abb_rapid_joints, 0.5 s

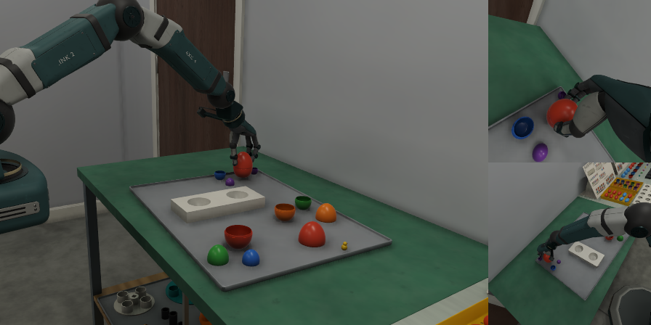R joints -6 52 76 15 0, 763 87 68, 0 0 -100, 99 10 0, 48, tips 15 14 124, 24 77 125, 6 78 125. Torso joints 599. Base. Camera -111 -878 440, 65 71 -28, 75 -67 3
MoveAbsJ [-5.8,51.9,75.6,15.5,-0.1], vmax, fine, tool0;
g_MoveTo 48.4;
Set_thumb [15.3,14.2,123.9];
Set_index [24.3,77.2,125.5];
Set_middle [6.0,77.9,124.8];
Set_torso [598.8];
Set_base [0.0,0.0,0.0];

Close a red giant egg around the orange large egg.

MoveAbsJ [-1.6,39.6,92.1,11.1,0.3], vmax, fine, tool0;
g_MoveTo 33.4;
Set_thumb [16.5,41.9,118.5];
Set_index [23.0,64.6,123.6];
Set_middle [5.5,66.2,122.1];
Set_base [-0.1,0.0,0.0];
